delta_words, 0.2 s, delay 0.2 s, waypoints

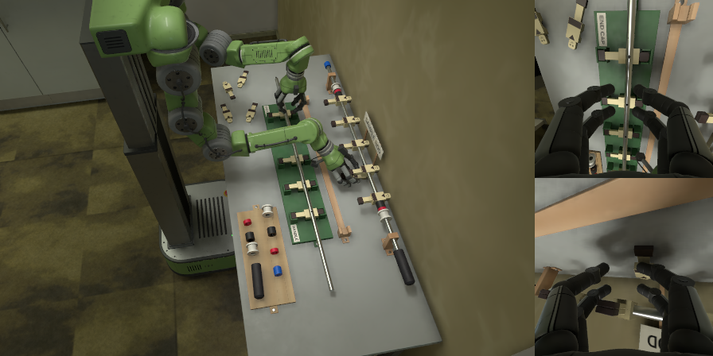R 293 1194 827, 66 70 -25, 18 18 97, 37, tips 18 -28 146, 18 26 145, -18 28 147, -18 -28 146. L 69 1095 1079, -10 99 -2, 98 11 16, 25, tips 19 21 147, 18 -21 146, -18 -20 146, -18 21 146. Base. Camera 1231, -1 82 57, 100 1 0

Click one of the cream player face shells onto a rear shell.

R left 11 down 4 near 6 tipnear 1 tipleft 1 open 3t500500501i500504502m500501500r500500501 L right 0 tipaway 1 open 1t500500500i500500501m500499500r500500500 B500500500
